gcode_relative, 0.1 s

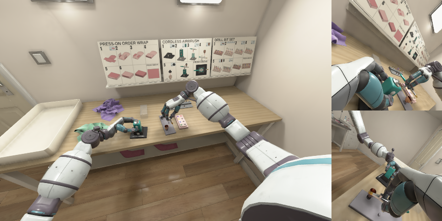R 686 -341 78, 4 26 -96, 18 95 26, 8, tips 21 43 153, 29 69 155, 6 72 154. L 725 -118 69, -44 -86 -26, -89 45 -1, 31, tips 22 -32 153, 30 -84 154, 6 -84 155. Camera 207 -43 610, 67 -38 -64, -50 -87 0

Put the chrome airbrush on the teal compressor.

T1 G91 G1 X1.7 Y13.4 Z14.3 A0.0 B-0.1 C4.8 S0.0
T2 G91 G1 X0.0 Y0.0 Z0.0 A0.0 B0.0 C0.0 S16.6
